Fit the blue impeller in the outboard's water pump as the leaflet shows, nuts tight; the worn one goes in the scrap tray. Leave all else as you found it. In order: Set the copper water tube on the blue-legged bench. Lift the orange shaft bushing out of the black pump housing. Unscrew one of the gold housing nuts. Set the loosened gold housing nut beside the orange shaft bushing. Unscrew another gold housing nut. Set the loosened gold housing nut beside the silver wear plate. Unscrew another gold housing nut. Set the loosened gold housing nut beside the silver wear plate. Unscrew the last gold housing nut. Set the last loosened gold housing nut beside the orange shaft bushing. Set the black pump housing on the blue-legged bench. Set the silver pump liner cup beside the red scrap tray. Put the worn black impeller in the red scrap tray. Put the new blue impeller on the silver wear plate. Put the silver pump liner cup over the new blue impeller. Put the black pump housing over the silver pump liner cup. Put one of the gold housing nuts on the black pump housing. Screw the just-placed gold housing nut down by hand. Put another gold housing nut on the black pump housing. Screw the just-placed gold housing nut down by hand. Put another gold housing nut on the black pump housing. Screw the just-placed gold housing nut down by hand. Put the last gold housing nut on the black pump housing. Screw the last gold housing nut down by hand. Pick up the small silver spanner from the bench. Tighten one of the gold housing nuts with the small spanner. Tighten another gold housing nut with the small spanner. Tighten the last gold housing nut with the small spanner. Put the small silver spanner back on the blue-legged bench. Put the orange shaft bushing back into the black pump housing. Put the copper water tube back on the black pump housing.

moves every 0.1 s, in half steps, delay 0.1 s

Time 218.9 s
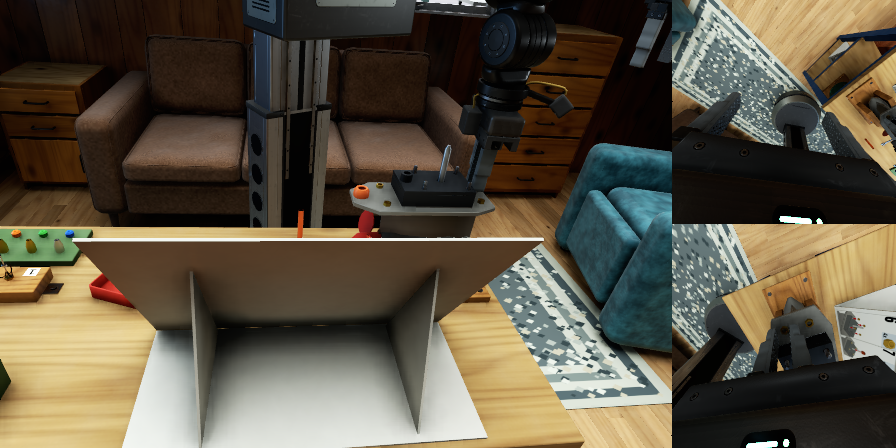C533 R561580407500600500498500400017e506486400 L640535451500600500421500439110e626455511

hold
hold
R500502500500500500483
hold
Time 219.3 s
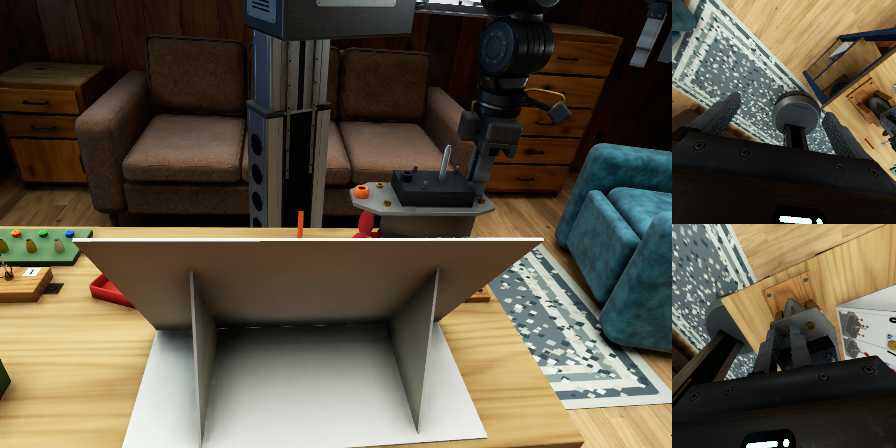C533 R561582407500600500498500400017e507486400 L640535451500600500421500439110e626455511

hold
hold
hold
hold
R498474500500494500500
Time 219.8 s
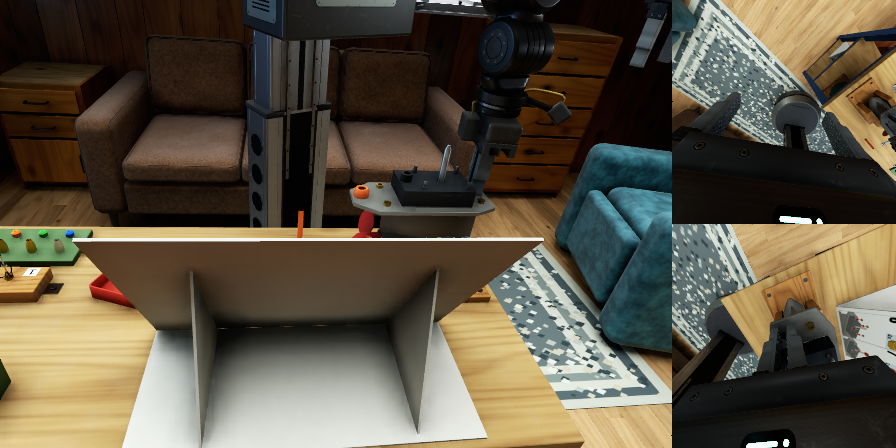C533 R561582407500600500497500400010e507486400 L640535451500600500421500439110e626455511

R494446500500480500500
R488432501500446500500
R480440504500414500500
R476458504500396500500
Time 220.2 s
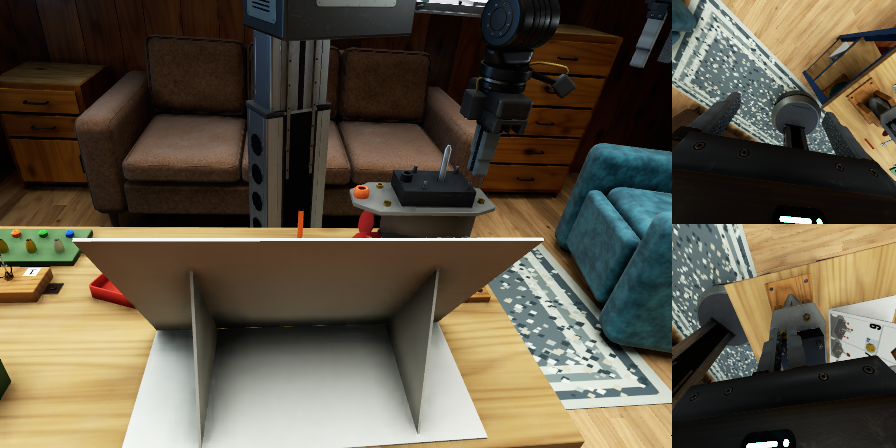C533 R559570407500600500531500405010e503476400 L640535451500600500421500439110e626455511

R476480504500394500500e482448505
R476496504500394500500
R478504504500398500500
R482516503500418500500
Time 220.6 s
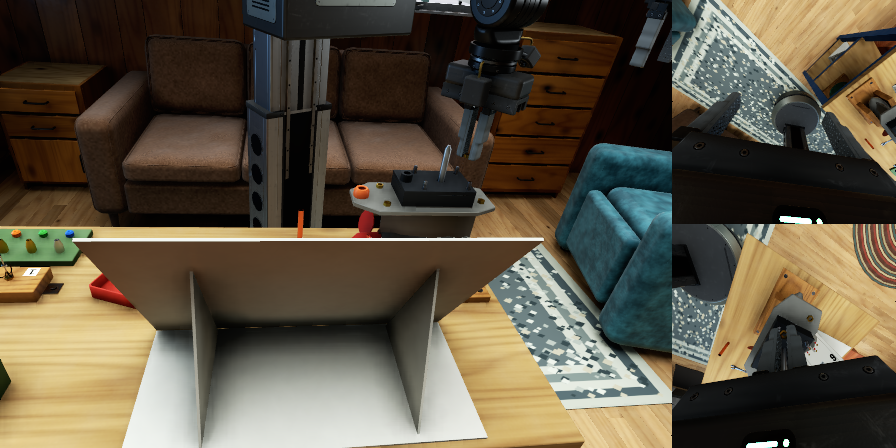C533 R555568408500600500586500449010e500469400 L640535451500600500421500439110e626455511

R488524501500444500500
R492522501500470502500
hold
hold
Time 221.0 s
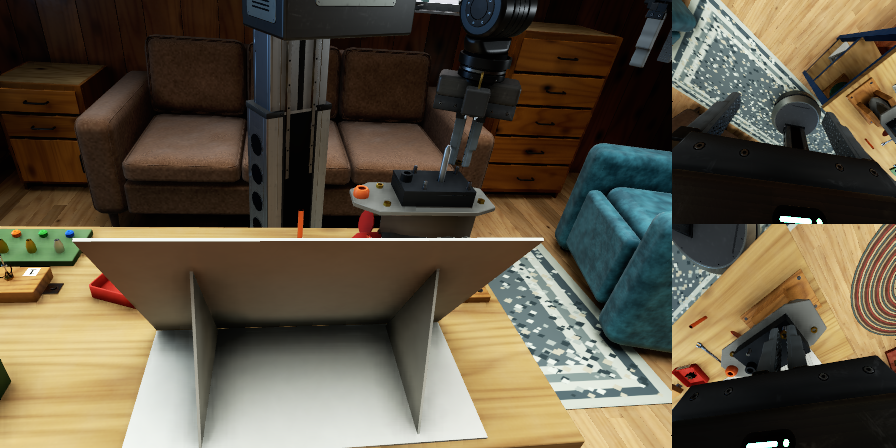C533 R553571408500600500596500474010e501469400 L640535451500600500421500439110e626455511

hold
hold
R500506500
R500512500
R500514500
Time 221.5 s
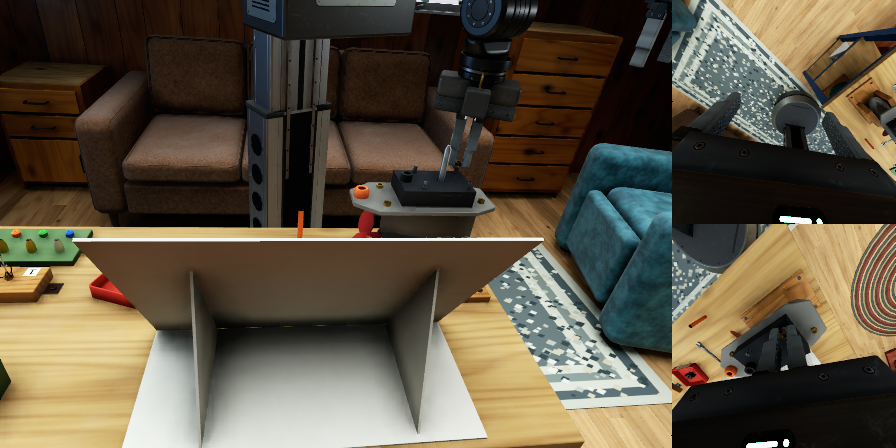C533 R553572408500600500596500473010e501470400 L640535451500600500421500439110e626455511

R500512500
R498512502
R498514502
hold
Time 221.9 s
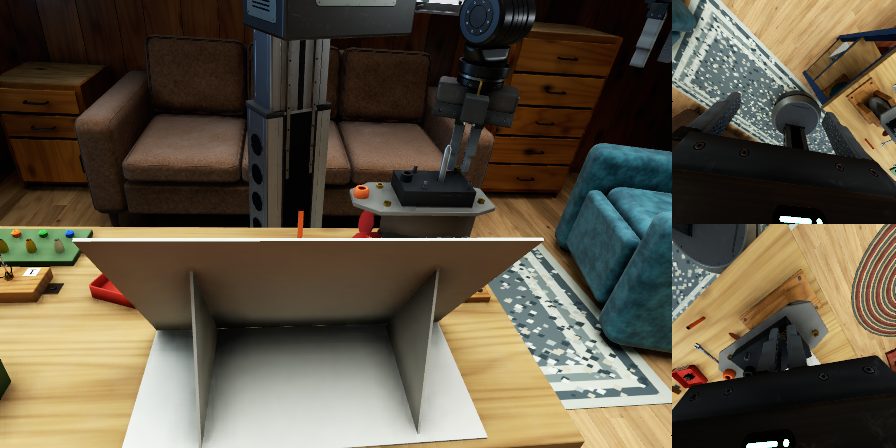C533 R553574408500600500596500473010e501471400 L640535451500600500421500439110e626455511

hold
R500504500500544500500
R500504500500590500500
R500504500500616500500
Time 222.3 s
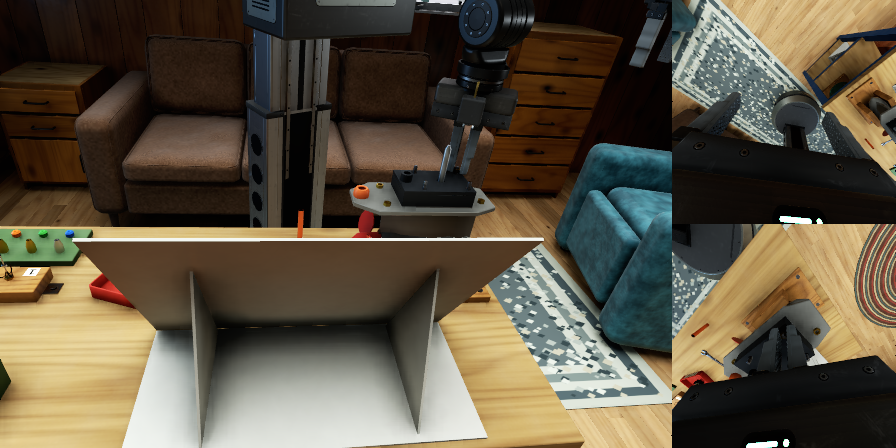C533 R553574408500600499590500456010e501472400 L640535451500600500421500439110e626455511

R500504500500620498500
R500504500500620498500e491520489
R500504500500620500500
R500504498502622500500
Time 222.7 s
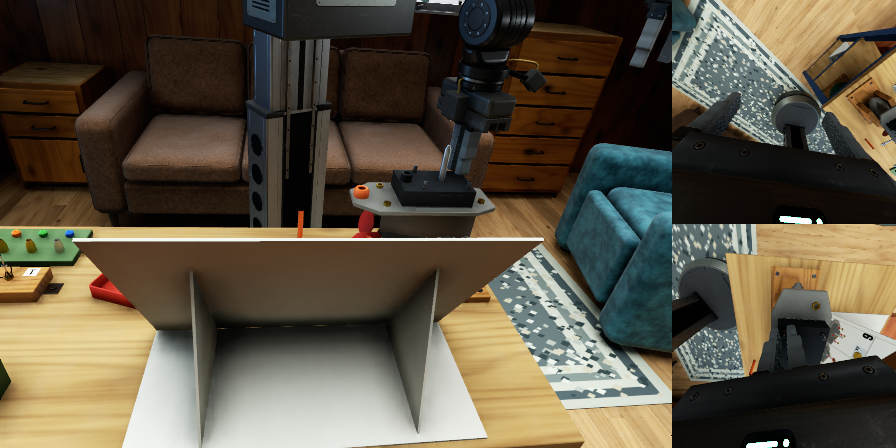C533 R553574408500600499521499402010e500478397 L640535451500600500421500439110e626455511

R500504498500622500500
R500504498500620500500e493516492
R498504498500620500500
R498504500500620500500e496498498
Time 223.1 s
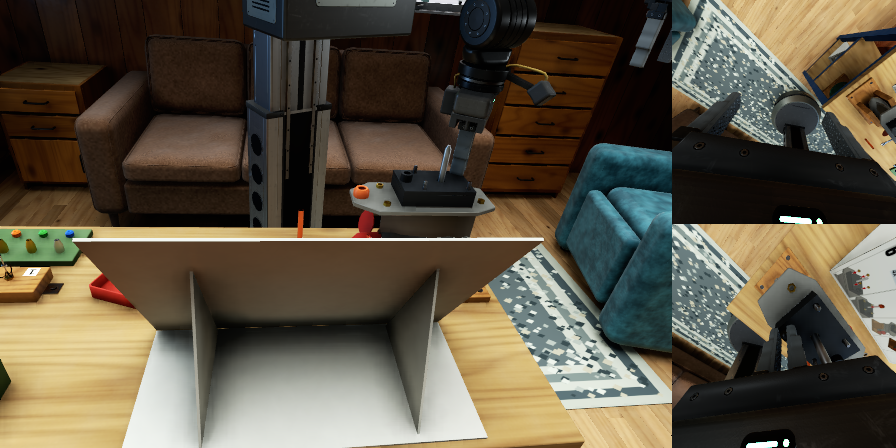C533 R553574408500600500443500418010e498483395 L640535451500600500421500439110e626455511

R498504500500620500500
R498504500500620500500e500488502
R498504500500620500500
R498504500500620500500e500490502
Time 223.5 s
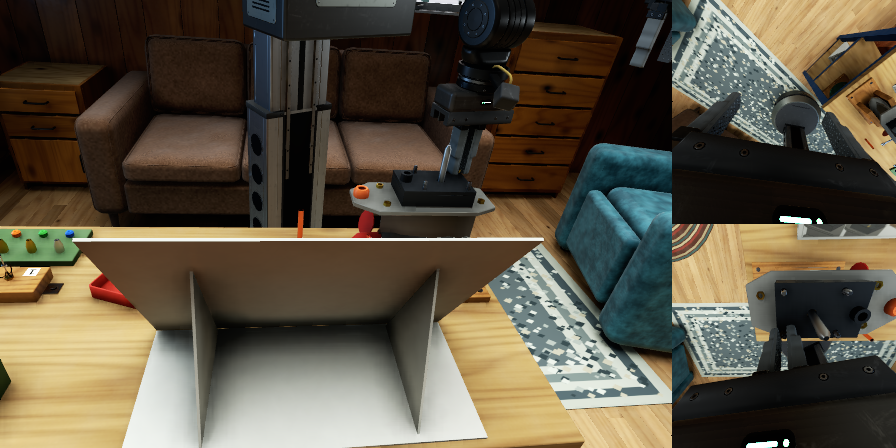C533 R553574408500600500401500486010e498483395 L640535451500600500421500439110e626455511

R498504500500618500500e500494502
R498504500500618500500e498496500
R498504500500618500500e498494500
R498504502502618500500
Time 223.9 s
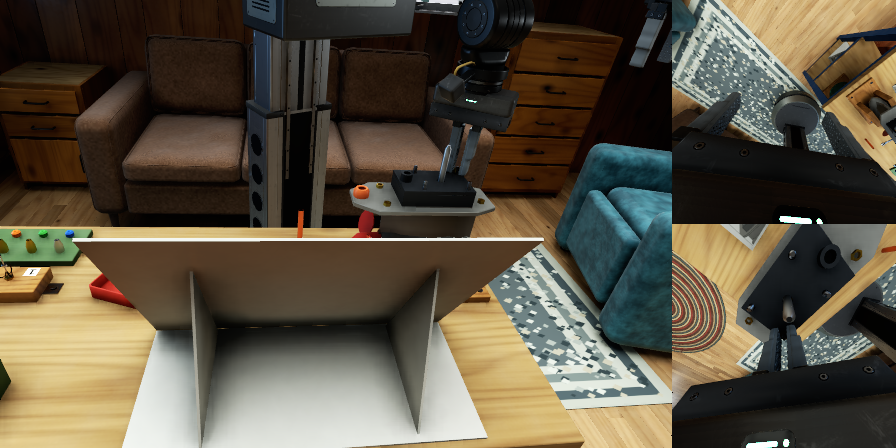C533 R553574408500600500423500563010e498482395 L640535451500600500421500439110e626455511

R498504502502618500500e500492502
R498504502502620500500
R498504502500618502500e500498500
R498504502500620502500e502496502
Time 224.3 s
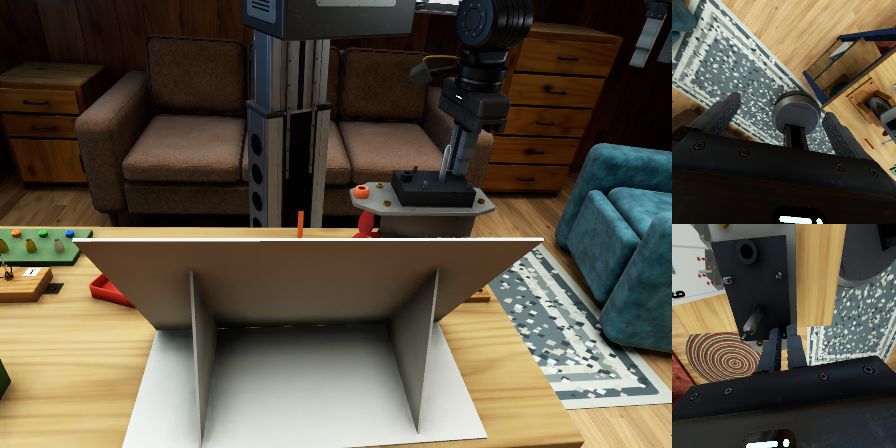C533 R553574408500600500493500600010e498483394 L640535451500600500421500439110e626455511

R500504502500612500510
R500504502500574500508
R500504500502532500500
hold
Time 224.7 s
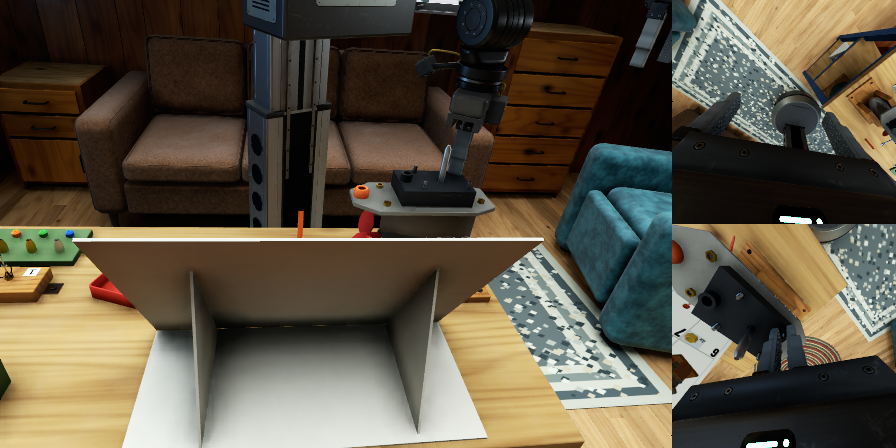C533 R553574408500600500544500590018e498484394 L640535451500600500421500439110e626455511

R500502500500492500500e498486502
R500502500500450500500e505478508
R502500500500406500500
R502500500500380500500
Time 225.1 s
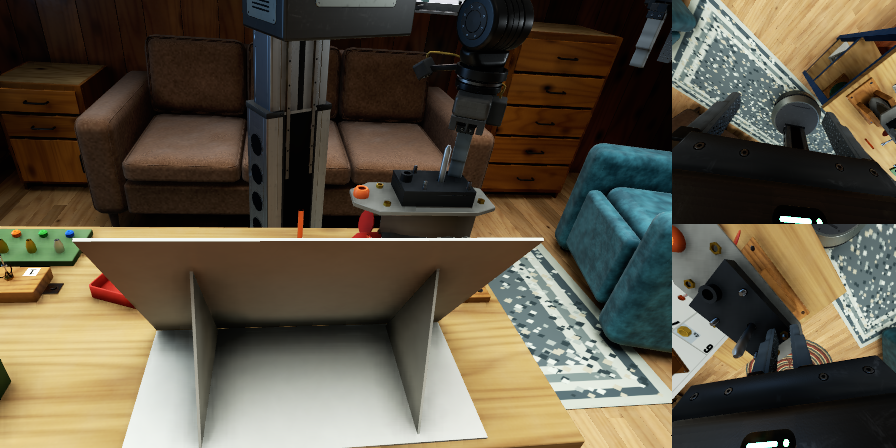C533 R553574408500600500515500599018e498482395 L640535451500600500421500439110e626455511

R500502500500374500500e507470512
R500502500500372500500
R500500500500372500500e505464514
R500502500500372500500
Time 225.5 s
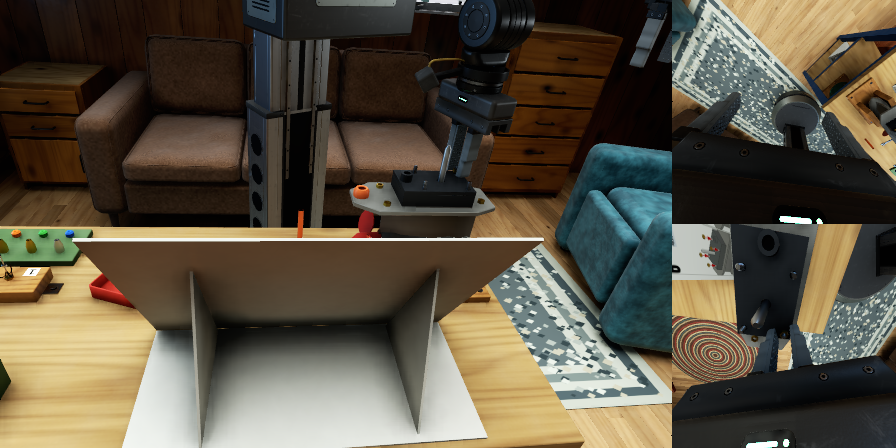C533 R553574408500600500434500575018e500477397 L640535451500600500421500439110e626455511

R500502500500374500500
R500502500500374500500e505466516
R500500500500374500500e503476510
R498500500500372500500
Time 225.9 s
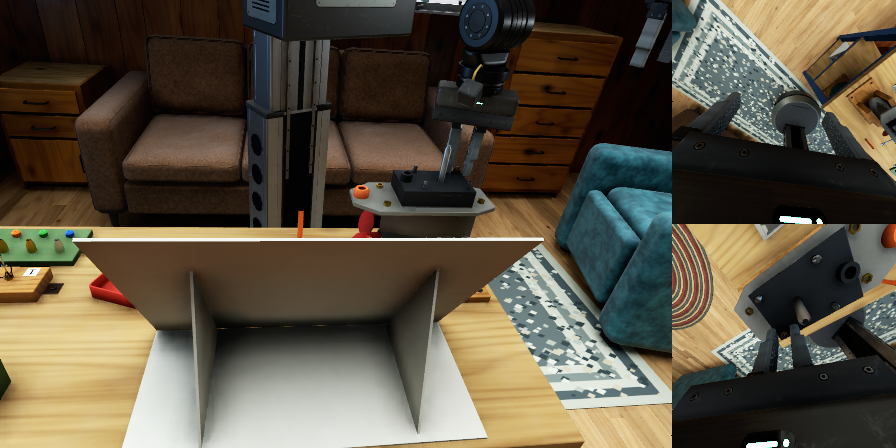C533 R553574408499600500400499499018e501472400 L640535451500600500421500439110e626455511

R498502500500372500500e496492500
R498502500500372500500
R500502500502372500500e498496500
R502502500500372500500
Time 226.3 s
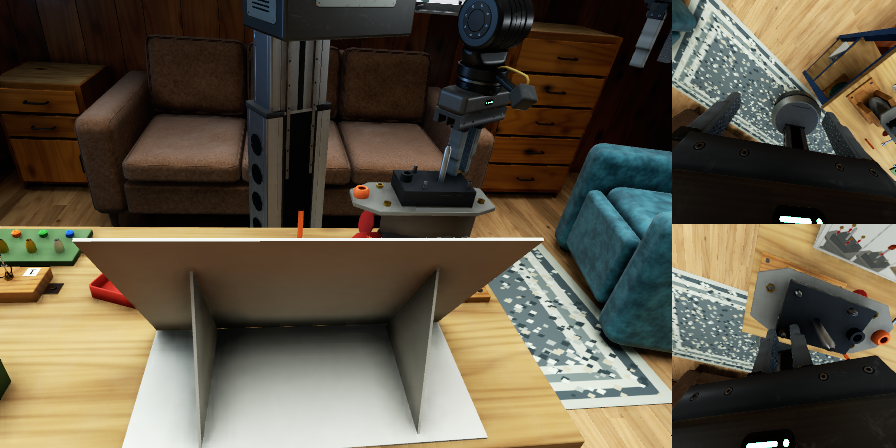C533 R553574408499600500437500422018e502471400 L640535451500600500421500439110e626455511

R500502500500372500500e494502494
R500502500500374500500
R500502500502374500500e494498496
R500502500500372500500
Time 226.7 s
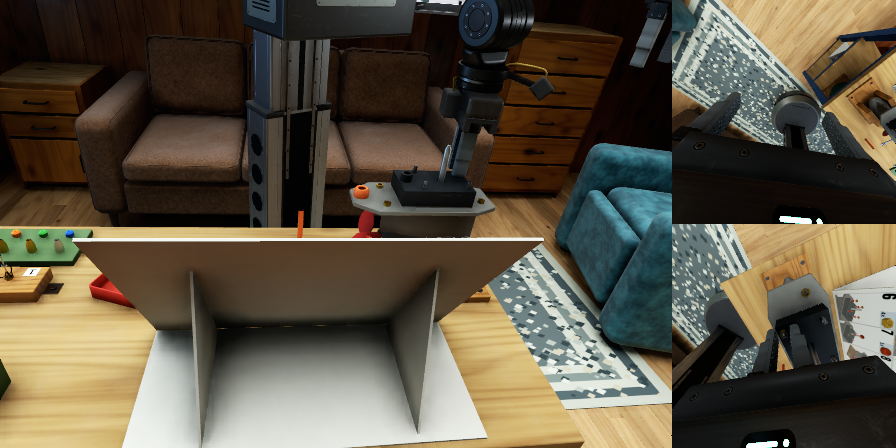C533 R553574408500600500519500402018e502471400 L640535451500600500421500439110e626455511

R500502500500374500500e496496498
R500502500500372500500
R500502500500374500500e494498496
R500502500500372500500
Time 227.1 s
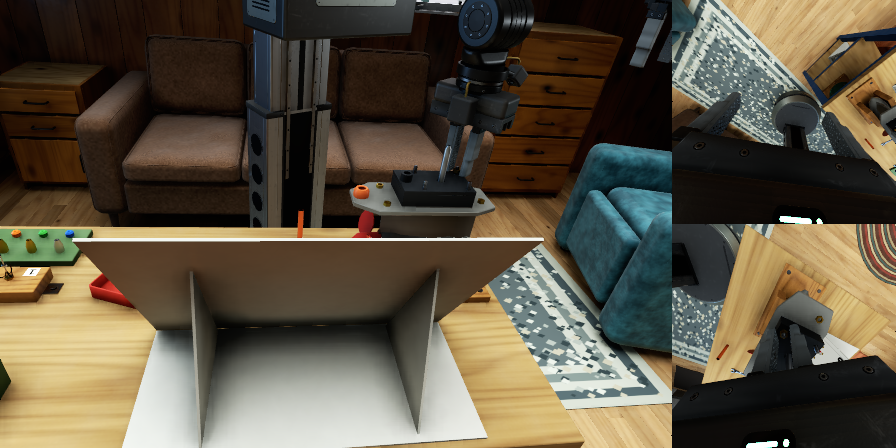C533 R553574408500600500588500452018e502471400 L640535451500600500421500439110e626455511

R498502500500382500483
R500500500500420500500
R500500502500466500500
hold
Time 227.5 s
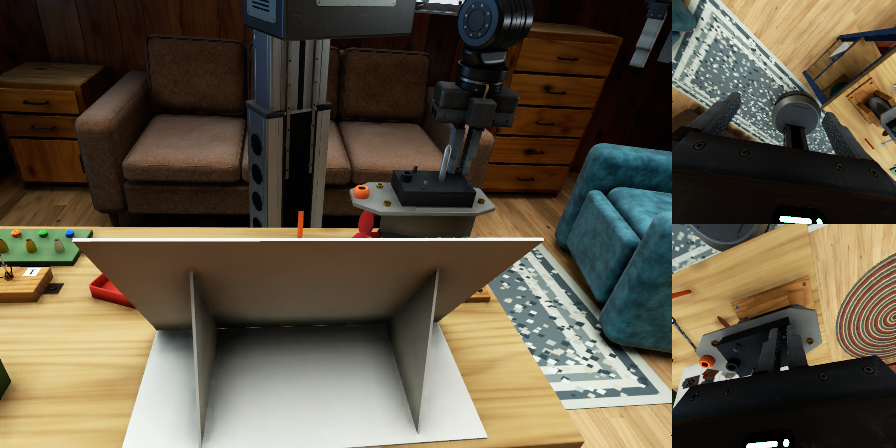C533 R553574408500600500600500506010e502469402 L640535451500600500421500439110e626455511

R500502500502508500500
R500502500502550500500
R500502500500594500500
R500502500500620500500
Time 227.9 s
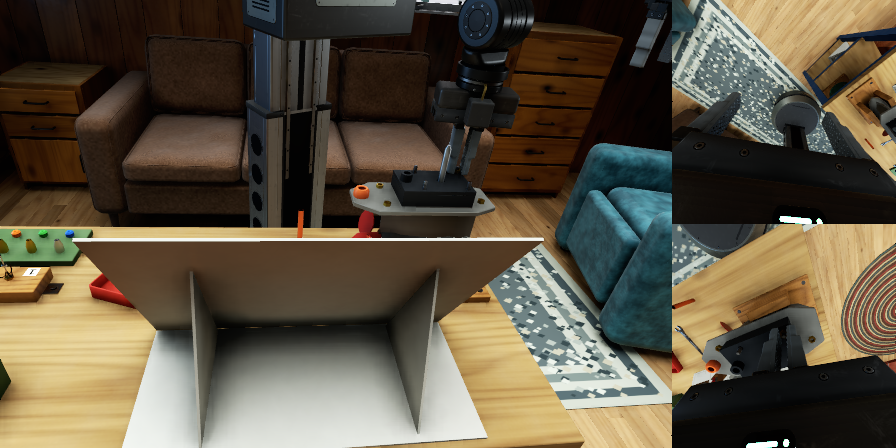C533 R553574408500600500599500485010e502470401 L640535451500600500421500439110e626455511

R500502500500624500500
R500502500500626500500
R500502500500626500500
R500502500500628500500
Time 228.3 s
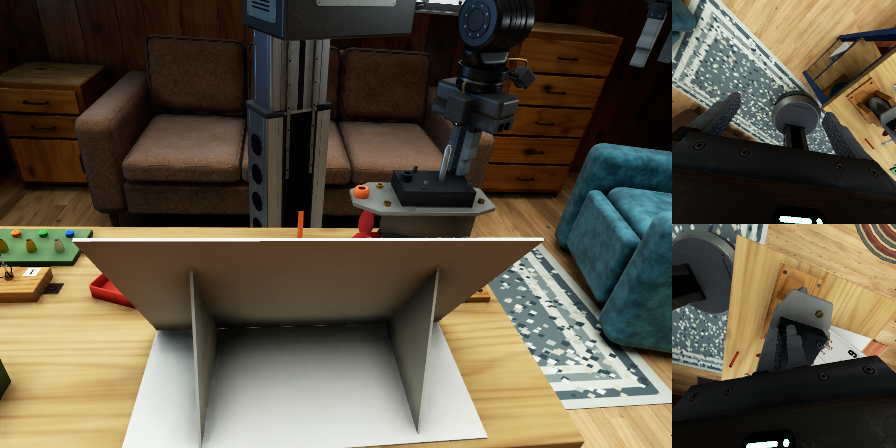C533 R553574408500600500554500416010e500475398 L640535451500600500421500439110e626455511

R500502500500628500500
R500502500500626500500e493514492
R500502500498626500500
R500502500498628500500e496506496
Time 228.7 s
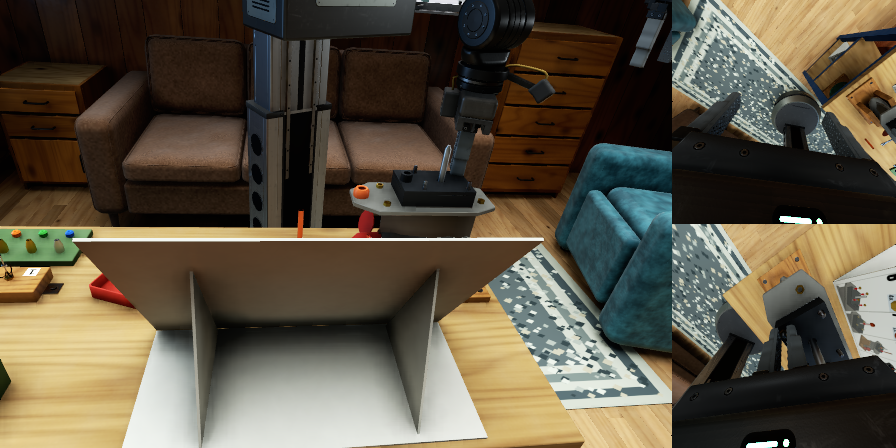C533 R553574408500600500460500408010e498482395 L640535451500600500421500439110e626455511

R500502500500628500500e498502498
R500502500500626500500e496496498
R500502500500628500500e500492502
R500502500500626500500
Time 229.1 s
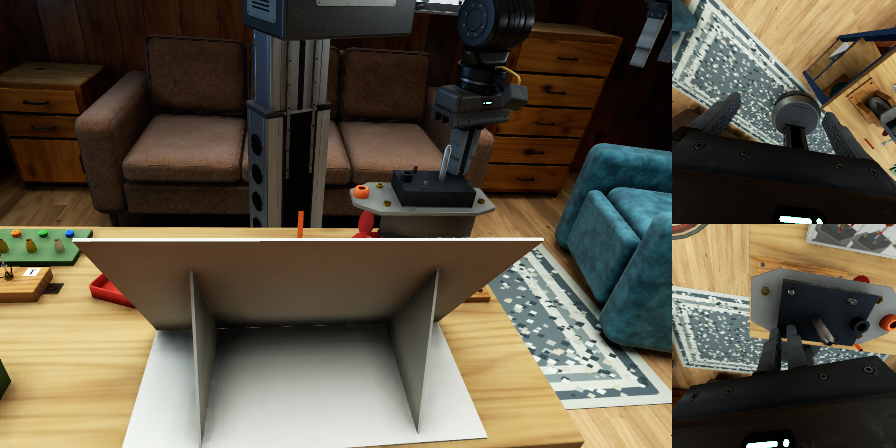C533 R553574408500600500408500462010e498483395 L640535451500600500421500439110e626455511

R500502500500628500500e500492502
R500502500500628500500
R500502500500626500500e500490502
R500502500500626500500e500492502
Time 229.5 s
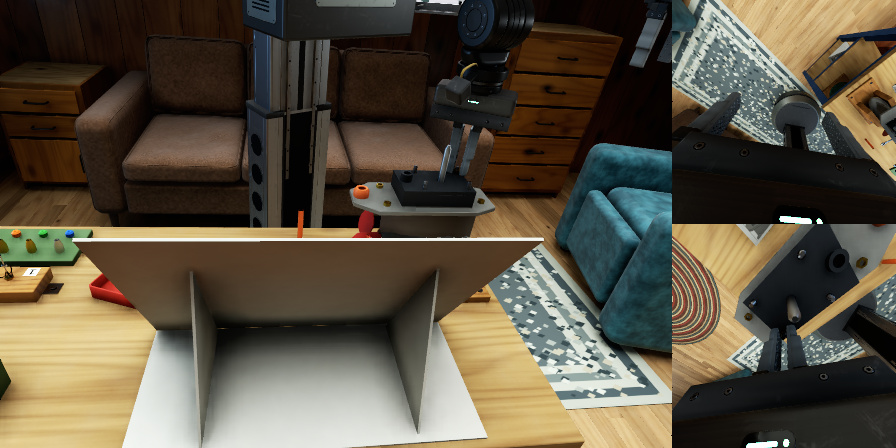C533 R553574408500600500417500555010e498483395 L640535451500600500421500439110e626455511

R500502500500628500500e498492500
R498502500500626500500e498494500
R500502500502626500500
R500502500500626500500e500492502
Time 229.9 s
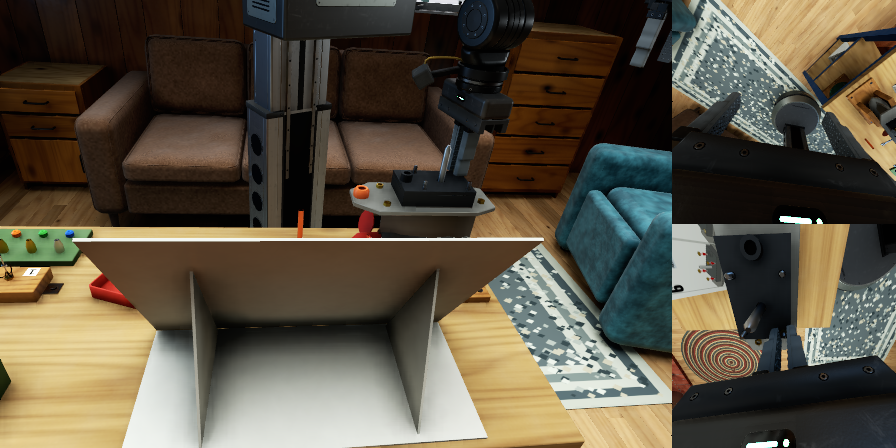C533 R553574408500600500478500598010e498483395 L640535451500600500421500439110e626455511

R500502500500620500510
R500502500500580500508
Re496496498
hold
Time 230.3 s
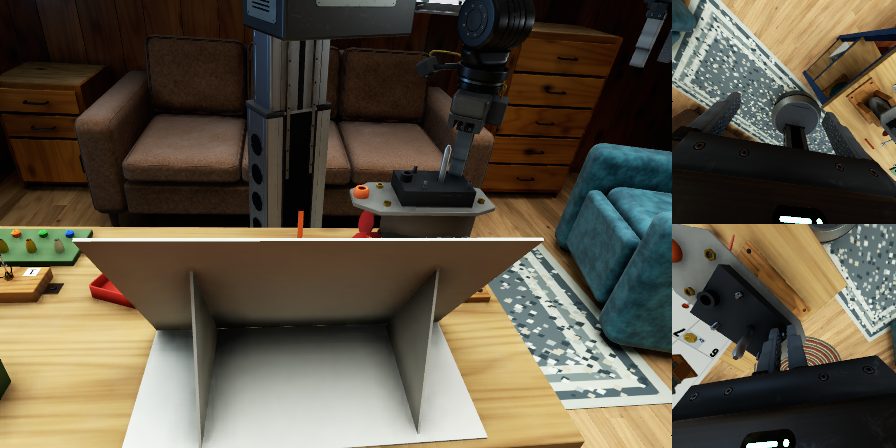C533 R553574408500600500545500590018e498484394 L640535451500600500421500439110e626455511

hold
hold
R498502500500452500500
R500502500500404500500
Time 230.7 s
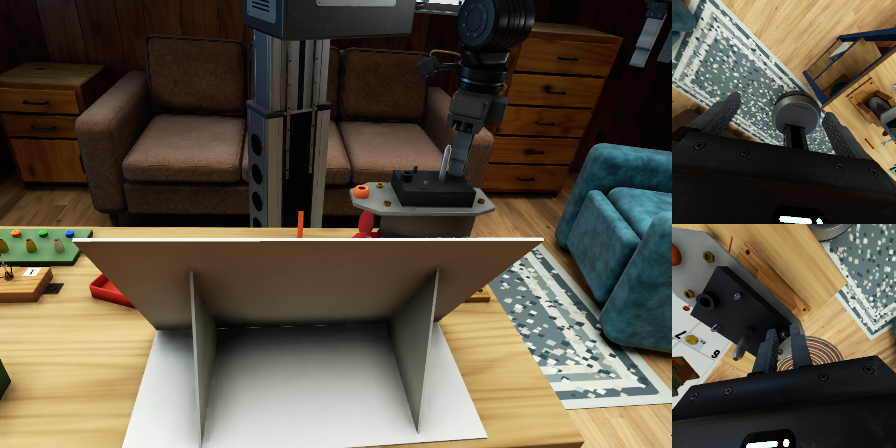C533 R553574408500600500542500591018e498483395 L640535451500600500421500439110e626455511

R500502500500376500500e507468512
R500502502500374500500
R498502502500372500500
R500502502500372500500e505466514
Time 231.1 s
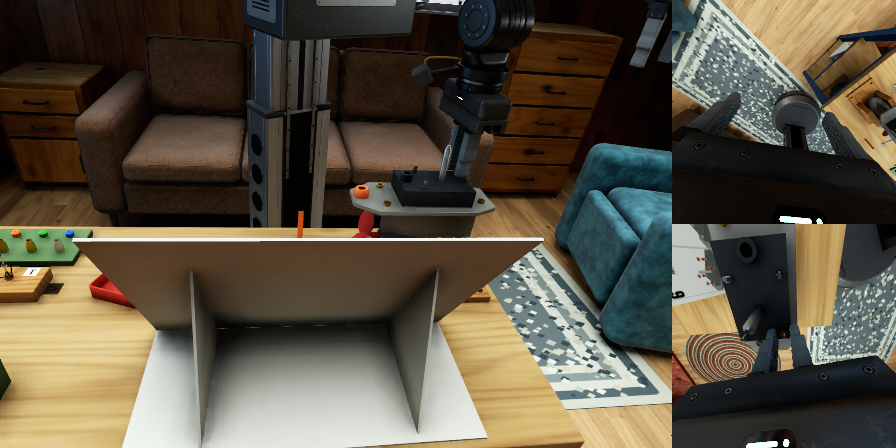C533 R553574408500600500452500588018e499478397 L640535451500600500421500439110e626455511

R500500498500372500500
R500500498500374500500
R500502500500374500500e507468515
R500502502500374500500e505476512
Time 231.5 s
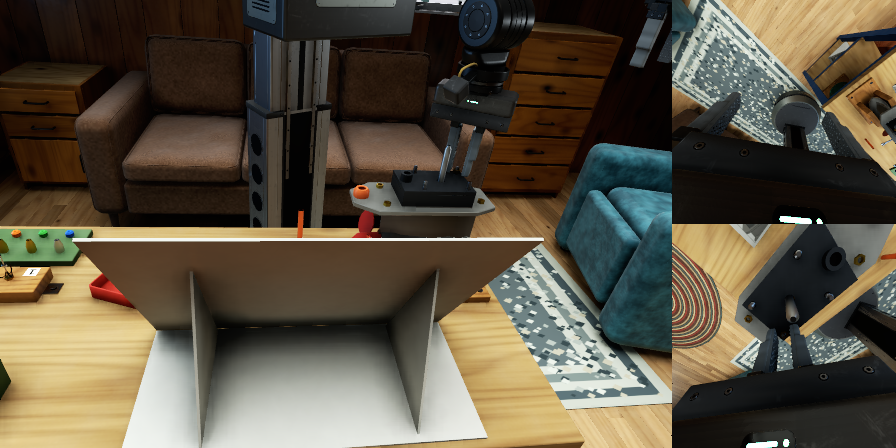C533 R553574408500600500402500520018e501473399 L640535451500600500421500439110e626455511

R500500500500374500500
R500502500500374500500e496496498
R500502500500372500500
R498504500500372500500e494498496
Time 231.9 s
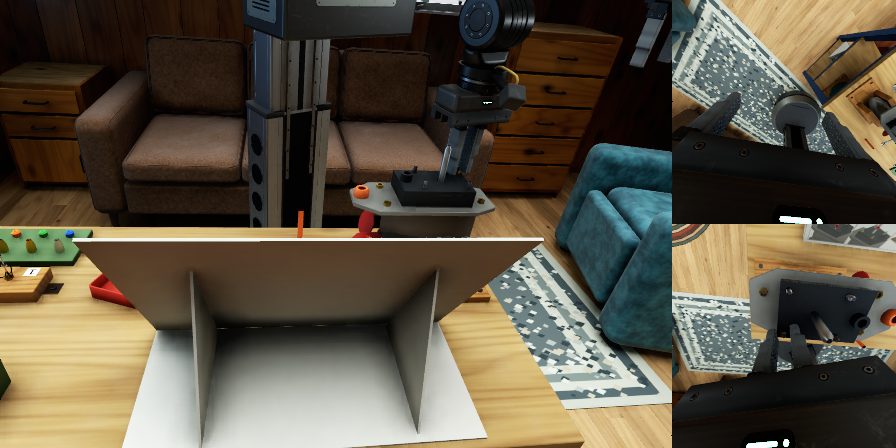C533 R553574408500600500421500438018e502471400 L640535451500600500421500439110e626455511

R500502500500372500500
R500502500500372500500e494498496
R500500500500374500500
R498502500500372500500e494500496
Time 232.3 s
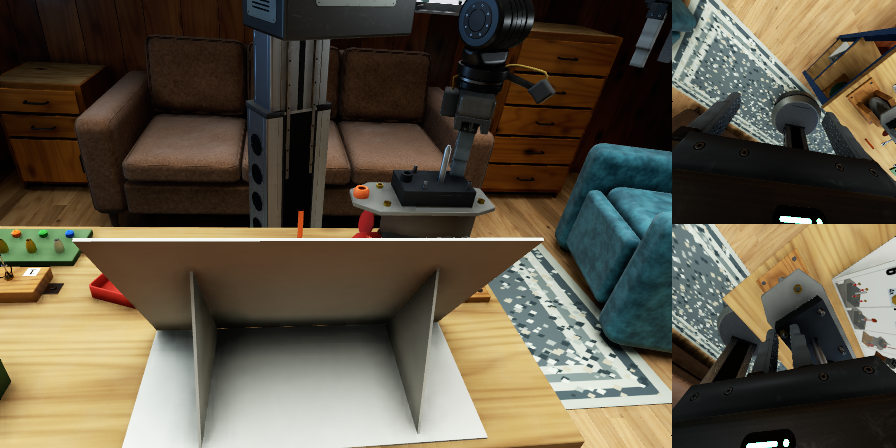C533 R553574408500600499497499400018e502471400 L640535451500600500421500439110e626455511

R500502500502372500500
R500504500502374500500e496500496
R500502500500372500500
R500502500500372500500e496498498
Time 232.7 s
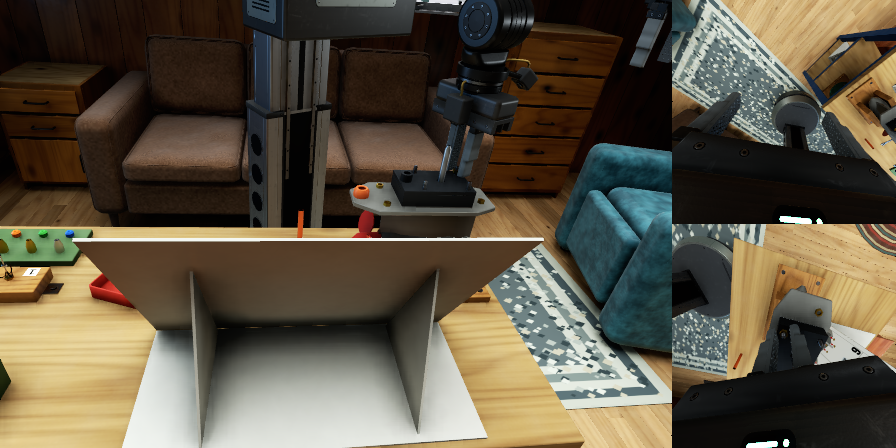C533 R553574408500600500575500434018e501471400 L640535451500600500421500439110e626455511

R500502500500374500500
R500502500500382500483
R500500500500422500500
R500500500500464500500
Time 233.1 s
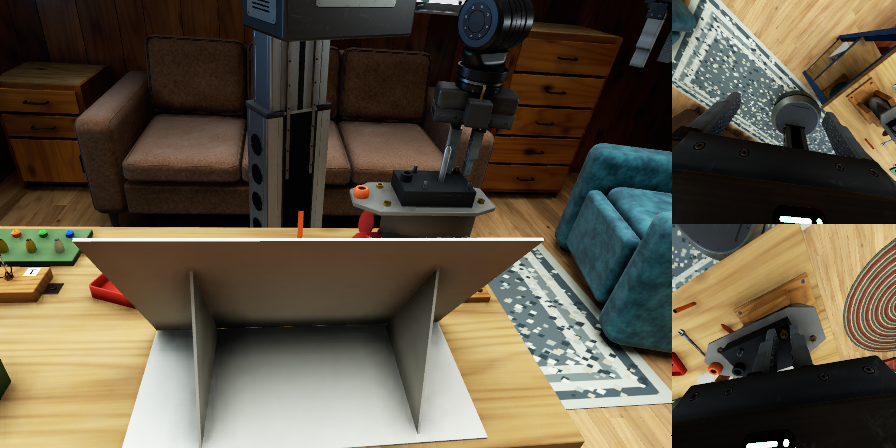C533 R553574408500600500600500503013e502469401 L640535451500600500421500439110e626455511

hold
R500502500500508500500
R500502500500550500500
R500502500500594500500
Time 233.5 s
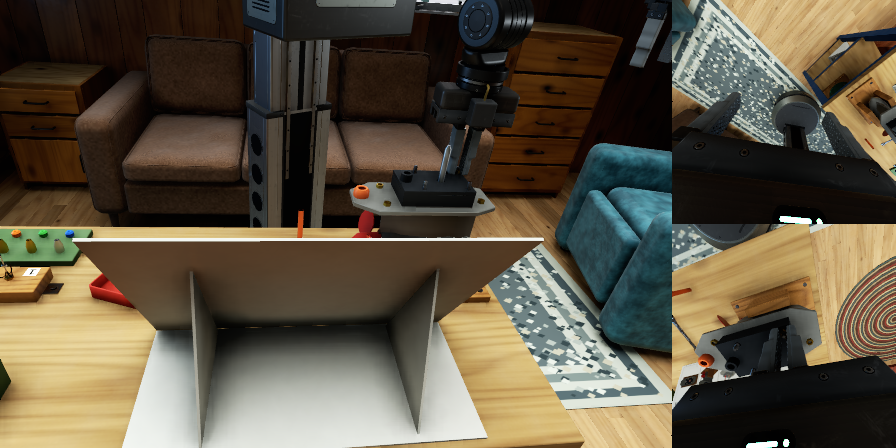C533 R553574408500600500600500495010e502470401 L640535451500600500421500439110e626455511

R500502500500620500500
R500502500500626500500
R500502500500628498500
R500502500500626498500
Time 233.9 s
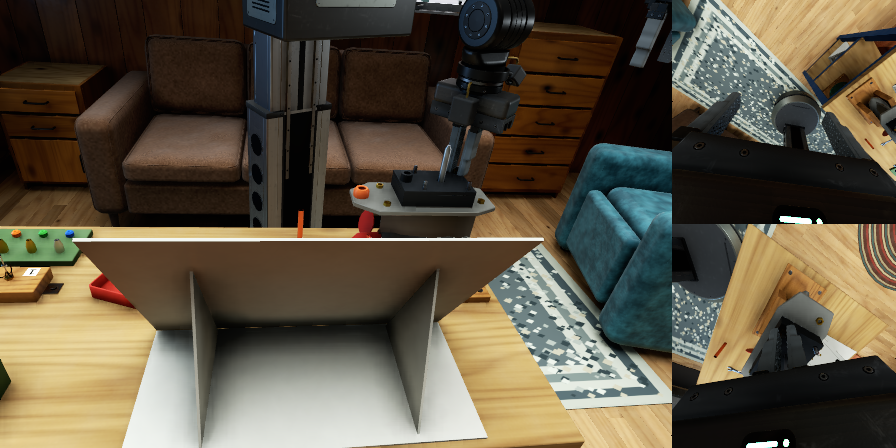C533 R553574408500600500562500422010e500476398 L640535451500600500421500439110e626455511

R500502500500626500500e493516490
R500502500500628500500
R500502500500626500500
R500502500500628500500
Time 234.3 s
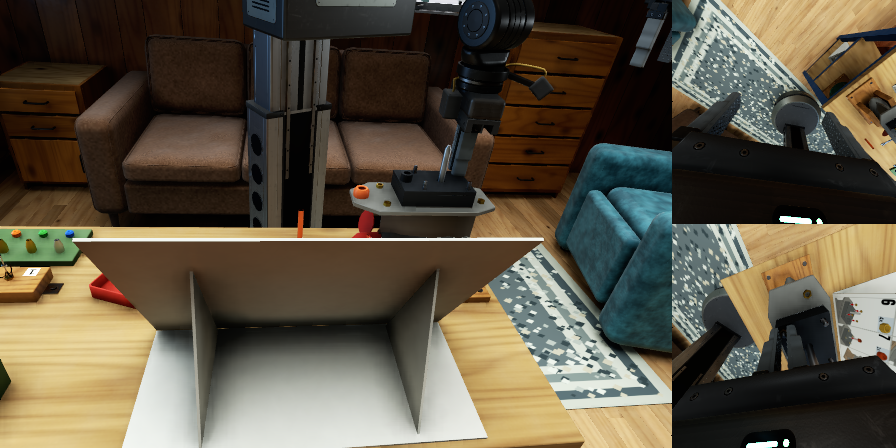C533 R553574408500600500480500402010e499480396 L640535451500600500421500439110e626455511

R500502500500626500500e496514494
R500502500500628500500e500500500
R500502500500628500500
R500502500500628500500e500490502
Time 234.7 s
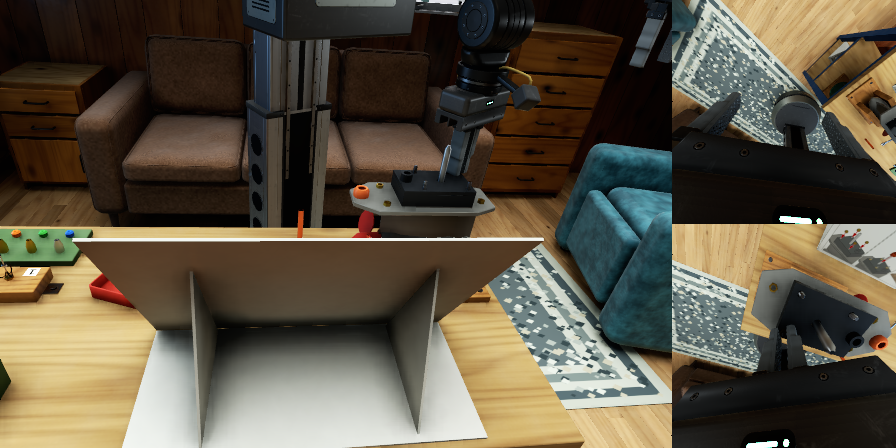C533 R553574408500600500412500452010e498483395 L640535451500600500421500439110e626455511

R500502500500628500500
R500502500500626500500e500484504
R500502500500626502500
R500502500500628502500e502490504
